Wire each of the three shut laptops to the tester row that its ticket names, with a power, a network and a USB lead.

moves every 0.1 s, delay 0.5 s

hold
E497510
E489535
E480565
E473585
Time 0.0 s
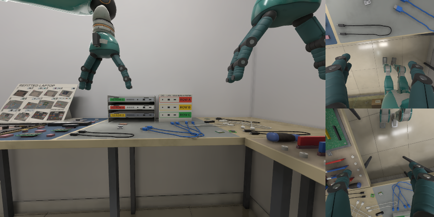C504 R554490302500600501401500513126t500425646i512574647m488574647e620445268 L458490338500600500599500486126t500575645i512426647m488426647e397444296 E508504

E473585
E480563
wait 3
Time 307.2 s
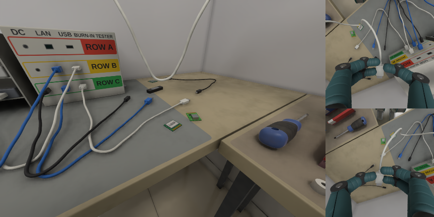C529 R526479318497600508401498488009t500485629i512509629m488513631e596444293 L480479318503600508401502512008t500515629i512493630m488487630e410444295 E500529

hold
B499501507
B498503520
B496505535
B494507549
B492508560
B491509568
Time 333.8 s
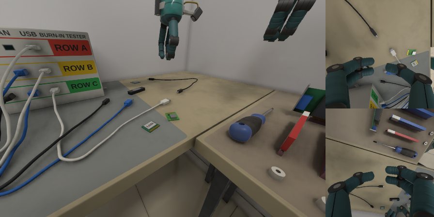C529 R560500318493600504442499419022t500480630i512519631m488519631e624456273 L507511340492600498522500403022t500520630i512481631m488481631e445456304 E500529

L514522511501493500500
L507512506
hold
hold
hold
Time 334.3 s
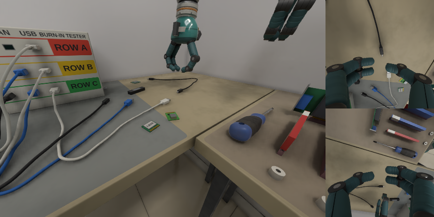C529 R560500318493600504442499419022t500480630i512519631m488519631e624456273 L519522348494600495563500423022t500520630i512481631m488481631e463462303 E500529

hold
hold
L499500500
hold
hold
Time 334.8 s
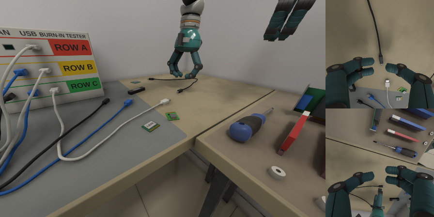C529 R560500318493600504442499419022t500480630i512519631m488519631e624456273 L521527350494600495566500425022t500520630i512481631m488481631e472466300 E500529

hold
L501508498
L501516497501500500500
R500500500 L501518497
L501515499
L501515499
L500513500
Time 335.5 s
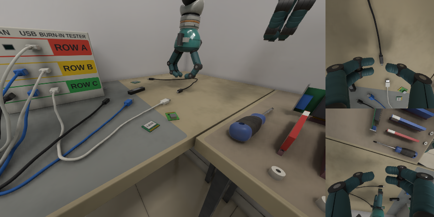C529 R560500318493600504442499419022t500480630i512519631m488519631e624456273 L521527350494600495566500425022t500520630i512481631m488481631e472466300 E500529

L500511500
L500510500
L500507500
L500505500
hold
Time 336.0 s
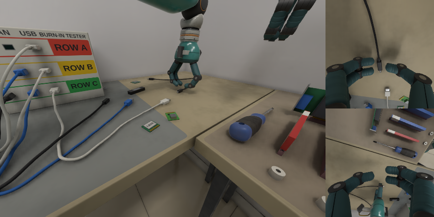C529 R560500318493600504442499419022t500480630i512519631m488519631e624456273 L522536349494600496566501425022t500520630i512481631m488481631e471471300 E500529

hold
Lt500495500i500504500m500504500
Lt500494500i500505500m500505500
Lm500505500
Lt500496500i500505500m500505500
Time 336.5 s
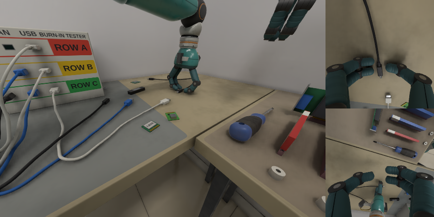C529 R560500318493600504442499419022t500480630i512519631m488519631e624456273 L522540350494600496566501425022t500520630i512481631m488481631e471473300 E500529

Li500505500m500505500
Lt500497500m500505500
Lt500497500i500505500m500505500
L500501500t500502500i500505500m500500499
Lt500499499i500501500m500502499
Lt500495497i500504498m500505497
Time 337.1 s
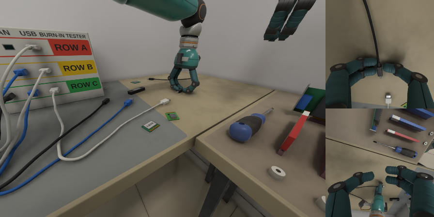C529 R560500318493600504442499419022t500480630i512519631m488519631e624456273 L522540349494600496566501425009t500514629i512488630m488487631e471473300 E500529

Lt500490495i500506496m500508496
Lt500490494i500507496m500509496
hold
hold
L500494500
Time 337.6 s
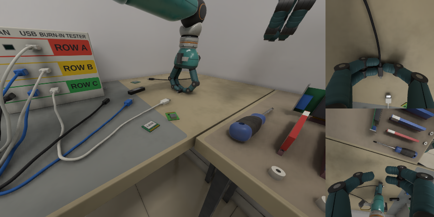C529 R560500318493600504442499419022t500480630i512519631m488519631e624456273 L522540349494600496566501425007t500514629i512491630m488489631e471473300 E500529

L500488500
L499484499
L497483496
L492482490500499500500e476484508
R498501503500499500500 L488481484
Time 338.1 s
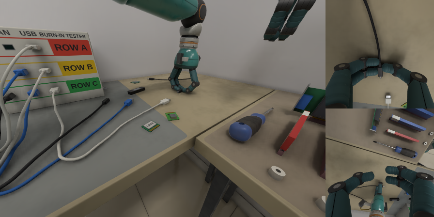C529 R560500318493600504442499419022t500480630i512519631m488519631e624456273 L522540349494600496566501425005t500512629i512491630m488490631e471473300 E500529

R488503520500495500500 L485481480499498500500
R477507538500492500500 L484482478
R471510547500490499500 L483486476499498500500
R470509548500489499500 L483489474
R470508548501489500500e457504532 L483491471
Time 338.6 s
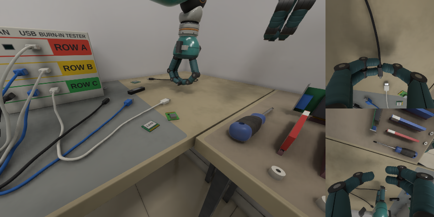C529 R560500318493600504442499419022t500480630i512519631m488519631e624456273 L519531346494600497566502425005t500512629i512491630m488490631e466468302 E500529

R471509548501490500500 L483492471499499500500
R471509548501490500500 L483493472
R472509545501490500500 L483493472499499500500
R483505528501494500500 L483492472e474491496
L484492472499499500500
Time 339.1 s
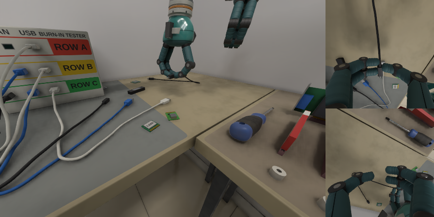C529 R547503339493600501456498410022t500480630i512519631m488519631e609461288 L510522334494600497568502427004t500512629i512491630m488490631e447461305 E500529

R501499501 L488494478
R501500500501500500500 L491496485500499500500
L495498493
L498499498499500500500
hold
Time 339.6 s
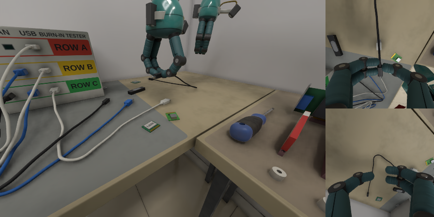C529 R535507359493600500470498405022t500480630i512519631m488519631e586463301 L501519318494600496569501428004t500512629i512491630m488490631e433458304 E500529

hold
hold
R501500500 L501501500 B500500501
R502500500 L502500500 B500500502
R504500499500501500500 L503500500500501500500 B500500504
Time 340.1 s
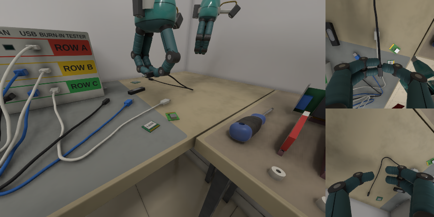C529 R535507359493600501470499405022t500480630i512519631m488519631e586463301 L497517313495600496570501429004t500512629i512491630m488490631e427456303 E500529

R506500499 L504500500 B500500505
R507500498500501500500 L505500500500501500500 B500500506
R508499498500501500500 L506500500501501500500 B500500508
R510499498500502500500 L507500500501502500500 B500500510
R511500497500502500500 L508500500500503500500 B500500511
R513501496500503500500 L509500501 B500500512
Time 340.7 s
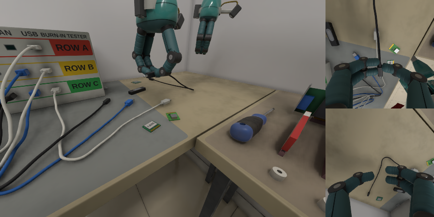C529 R536507359493600501469499405022t500480630i512519631m488519631e587463300 L498517313494600495570501428004t500512629i512491630m488490631e428457303 E500529

R514500496500503500500 L510500500500502500500 B500500513
R515500496500503500500 L511500500500503500500 B500500514
R516500496500503500500 L512500500500504500500 B500500515
R518500495500503500500 L513500500500503500500 B500500517
R519500494500503500500 L513500499500503500500 B500500518
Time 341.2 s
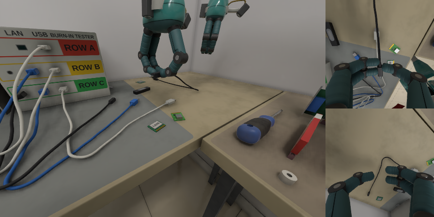C529 R541507358493600502467499406022t500480630i512519631m488519631e591463299 L502517313494600496567501426004t500512629i512491630m488490631e431457304 E500529

R519500493500504500500 L514500499500504500500 B500500519
R520500493500504500500e517496490 L515499499500504500500 B500500520
R521500492500504500500 L516499499500504500500 B500500521
R522500492500504500500 L516500498500504499500e515497500 B500500522
R523500491499504500500 L516500498501504499500 B500500522
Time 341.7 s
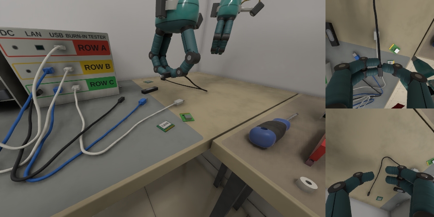C529 R550507355493600502461499408022t500480630i512519631m488519631e598463295 L508517313494600496564501423004t500512629i512491630m488490631e437457304 E500529

R523500490499505500500 L517500497501505500500 B500500523
R524499490500505500500 L518500497500505500500 B500500523
R524500489500505500500 L518500497500505500500 B500500524
R524500488500504500500 L518500497500505500500 B500500524
R523500488500504500500 L518500496500505500500 B500500525
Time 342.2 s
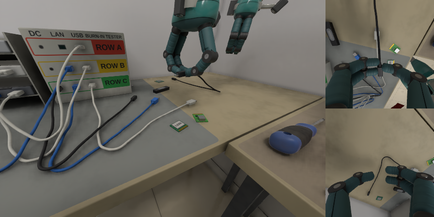C529 R561507351493600503455500411022t500480630i512519631m488519631e608462290 L516517312494600496558501418004t500512629i512491630m488490631e445457305 E500529

R523500488500505500500 L518500496500505500500 B500500525
R524500487500505500500 L518500496500504500500 B500500525
R524500486500505500500 L518500495500505500500 B500500525
R524500486500505500500 L518500494500505500500 B500500525
R523500486500505500500 L518500495500505500500 B500500525
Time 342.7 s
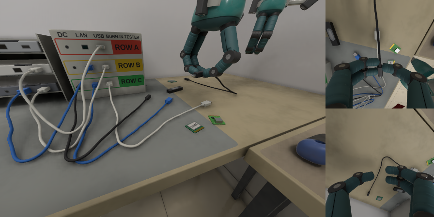C529 R573507346494600503447499415022t500480630i512519631m488519631e617461282 L525517311494600497550501413004t500512629i512491630m488490631e454457304 E500529

R522500485499505500500 L518500495500505499500 B500500525
R521500485499505500500 L518500494500505499500 B500500524
R521500485500505500500 L517500493501504500500 B500500524
R521500485500504500500 L516499493501504500500 B500500524
R520500485500504500500 L516500493500505500500 B500500523
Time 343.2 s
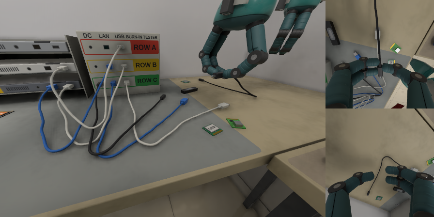C529 R586507339494600504440500420022t500480630i512519631m488519631e626460271 L535517308493600498542501409004t500512629i512491630m488490631e464457302 E500529

R519500485500504500500 L515500494500505500500 B500500522
R519500485500505500500 L515500494500504500500e514498493 B500500522
R517500486500504500500 L514500493500504500500e514497493 B500500521
R516500486500504500500 L514500493500504500500 B500500520
R515500486500504500500 L513500494500504500500 B500500519
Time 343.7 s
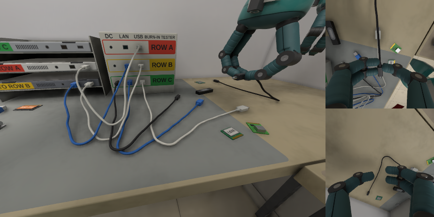C529 R598507331494600504433499426022t500480630i512519631m488519631e632457260 L544517305493600499534501406004t500512629i512491630m488490631e473458299 E500529

R515500487500503500500 L512500494500503500500 B500500518
R514500488499503500500 L511500494500503500500 B500500517
R512500488499503500500 L510500495500503500500 B500500516
R511500489500503500500 L510500494500503500500 B500500515
R510500489500503500500 L509499495500503499500 B500500513
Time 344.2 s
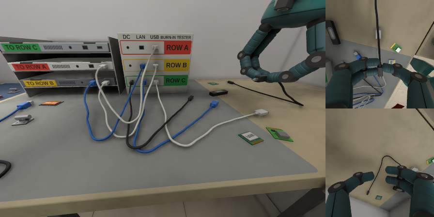C529 R607507323495600505427500432022t500480630i512519631m488519631e636452249 L552517301493600499526501404004t500512629i512491630m488490631e481458296 E500529

R510500490500502500500 L508499495 B500500512
R508499492500502500500 L506500496500502500500 B500500511
R507500493500502500500 L506500496 B500500510
R506500494 L505500497500502500500 B500500508
R505500494500501500500 L504500498 B500500507
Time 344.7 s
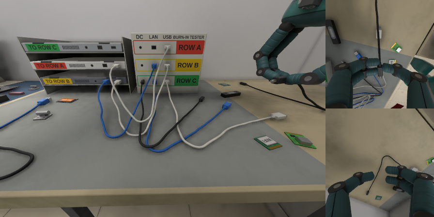C529 R614507316495600505423499436022t500480630i512519631m488519631e637448241 L558517298493600499521501402004t500512629i512491630m488490631e487458292 E500529

R503500496 L503500498500501500500 B500500505
R503500497500501500500 L503500498 B500500504
hold
R501500499
hold
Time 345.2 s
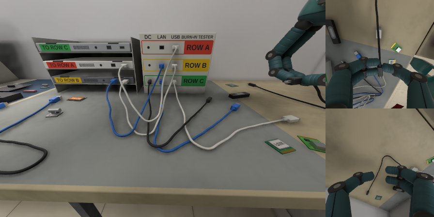C529 R619507312495600505421499439022t500480630i512519631m488519631e638444236 L561517296493600499517501401004t500512629i512491630m488490631e490458290 E500529

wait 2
R494504521500503500500
R488508542500507500500
R485511552500508500500
R486511551500508499500
R485510551501508499500
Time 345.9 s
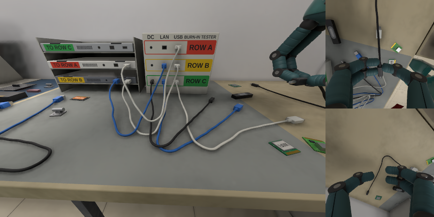C529 R620507310495600505420499440022t500480630i512519631m488519631e637443234 L562517295493600500516501401004t500512629i512491630m488490631e492458289 E500529

R486510550501508500500e478519549
R486510550501508500500
R486512549501507499500
R487520544500506499500
R490526537501504499500
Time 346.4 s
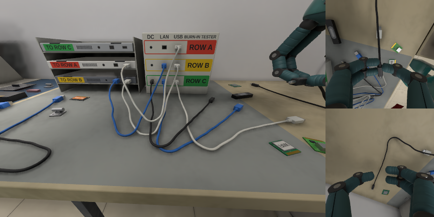C529 R614511330496600505414499449022t500480630i512519631m488519631e635456254 L562517295493600500516501401004t500512629i512491630m488490631e492458289 E500529

R494527527501503499500
R496522516
R498512508
hold
hold
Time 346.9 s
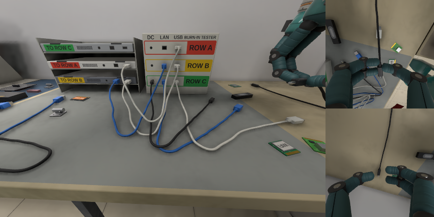C529 R607518356496600505408499461022t500480630i512519631m488519631e621466279 L562517295493600500516501401004t500512629i512491630m488490631e492458289 E500529

hold
R499509500
R497517501501501501500
R497519501
R498515501
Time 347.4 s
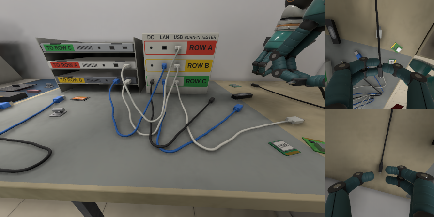C529 R605527364497600506407500463022t500480630i512519631m488519631e613471286 L562517295493600500516501401004t500512629i512491630m488490631e492458289 E500529

R499514500
R499513500
R500512500
R500510500
R500507500
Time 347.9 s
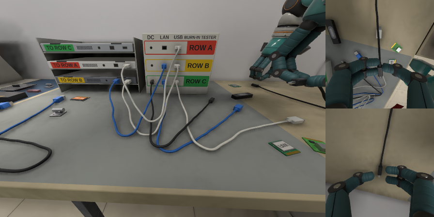C529 R604533364496600507407499464022t500480630i512519631m488519631e613475286 L562517295493600499516501401004t500512629i512491630m488490631e492458289 E500529

R500505500
hold
hold
Rt500505500i500496501m500495500
hold
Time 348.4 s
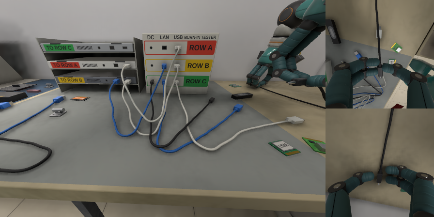C529 R604539364496600507407499464022t500480630i512519631m488519631e612477286 L562517295493600500516501401004t500512629i512491630m488490631e492458289 E500529

Ri500496501m500495500
Rt500503500i500496501m500495500
Ri500496501m500495500
Rt500503500i500496501m500495500
Rt500503500i500496501m500495500
Rt500499500i500499501m500498500
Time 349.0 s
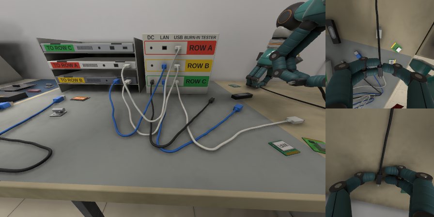C529 R603540364496600507407499464014t500484629i512516630m488515631e612477286 L562517295493600500516501401004t500512629i512491630m488490631e492458289 E500529

Rt500503498i500498499m500497498
Rt500507496i500495498m500494496
Rt500510494i500493496m500492495
Rt500509495i500493497
hold
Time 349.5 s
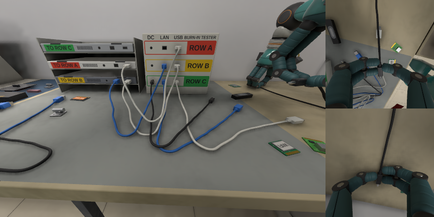C529 R603540364496600507407499464007t500487629i512512630m488510631e612477286 L562517295493600500516501401004t500512629i512491630m488490631e492458289 E500529

hold
R501495500t500509495
R501488499
R501481497 L501497500500501500500
R502478493 L502493499500503500500
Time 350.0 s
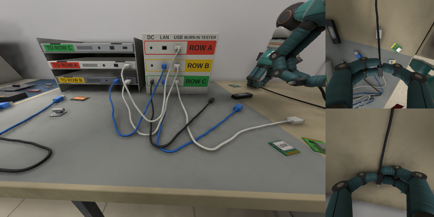C529 R603540364496600507407499464006t500487629i512510629m488510631e612478286 L562517295493600500516501401004t500512629i512491630m488490631e492458289 E500529

R505472486e515482489 L504485497500507500500
R509467478499499500500 L506479497500510500500
R510464474499498500500 L507475497500511500500
R509464473 L507474497500512500500
R508464473 L506474497500513500500
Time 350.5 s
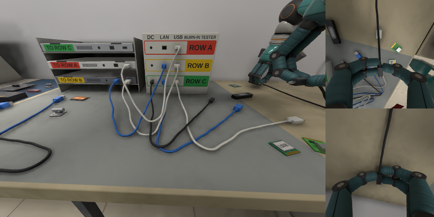C529 R604536364496600507407499464005t500487629i512510629m488510631e614476285 L562517295493600500515501401004t500512629i512491630m488490631e492458289 E500529

R507464473 L503475498500515501500
R503464472500501501500 L499475499500519501500
R500464471500502501500 L495475499500521500500
R499464471499503500500 L493475500500522500500
R499465471499503500500 L492476500500523500500
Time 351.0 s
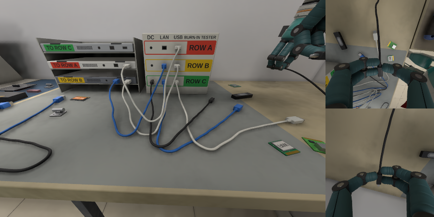C529 R608518353497600507407500462005t500487629i512510629m488510631e623466275 L565506294493600501498500400004t500512629i512491630m488490631e495453286 E500529

R498465471499503500500 L492476500500523500500e490484502
R496467472500504500500 L490478500500523500500
R486475474500504500500 L482483502500523500500
R474485476499504500500 L473490504500523500500
R465491480499504501500 L466495506500523500500e462493520
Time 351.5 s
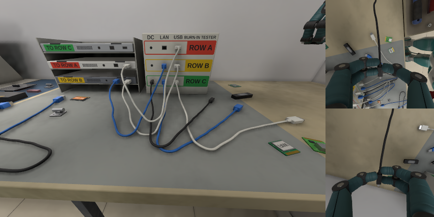C529 R609499338497600507406499465005t500487629i512510629m488510631e631456263 L564492293493600503464500407004t500512629i512491630m488490631e495446284 E500529

R460495481499504501500 L461498507499523501500e458490518
R458497480500504500500e497495504 L460498506499524501500
R458498480500504500500 L460499506499524501500
R458496481500504501500 L460498507500523500500e457497512
R457498483499504501500 L459500508500522500500e457496509
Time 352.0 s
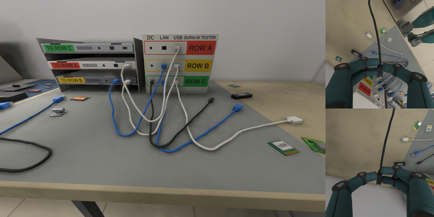C529 R603484323497600508404500471005t500487629i512510629m488510631e634450254 L556482294496600506428501431004t500512629i512491630m488490631e485440289 E500529

R455498490 L457499510499519500500e455501508
R452499496499502500500 L455500512499515500500e454506507
R449500501 L453500514500512501500e452507504
R448500503 L452500514500510501500e454507501
R448500504500501501500e467492535 L451501514499510501500e453507497
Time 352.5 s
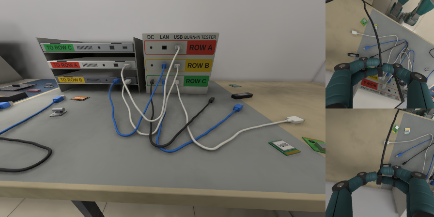C529 R581482312498600508402499479005t500487629i512510629m488510631e632448257 L535481298499600507405501468004t500512629i512491630m488490631e463438298 E500529

R448499504e464488531 L451500514500510500500e451501492
R448500504500501500500e461493531 L451501514500510500500e452498488
R450500504500501500500e459495529 L453500514500510500500e455500486
R459500503e468492519 L461500512500508501500
R471501502e477489510 L472501509500506501500
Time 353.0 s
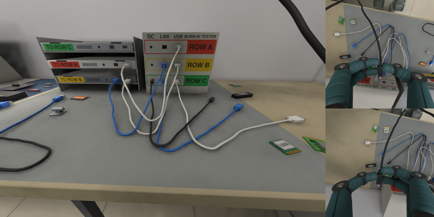C529 R555481310498600507402500482005t500487629i512510629m488510631e620449276 L511481304500600507400501495004t500512629i512491630m488490631e438440301 E500529

R486500501e489493504 L487500504
R496500500e496497501 L496500501
hold
hold
hold
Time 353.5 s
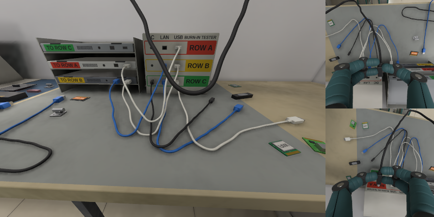C529 R528482312498600507401500484005t500487629i512510629m488510631e598443292 L485482312502600507401501514004t500512629i512491630m488490631e412442294 E500529

hold
R500500500500501500500
B499504500
B498511499
B497519498
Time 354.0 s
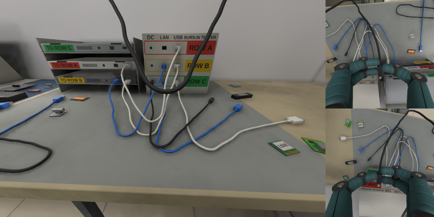C529 R525482312498600507401499484005t500487629i512510629m488510631e597442292 L482482313502600507401500516004t500512629i512491630m488490631e410442294 E500529

B496525497
B495530497
R500500500 B494532497
B494533497
B495531497
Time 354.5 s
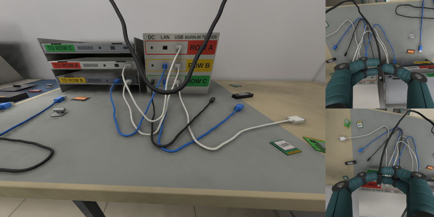C529 R525482312498600507401499485005t500487629i512510629m488510631e596442292 L483482313501600507401500516004t500512629i512491630m488490631e410442294 E500529

B495527497
B496522497
B497515498
B499507499
hold
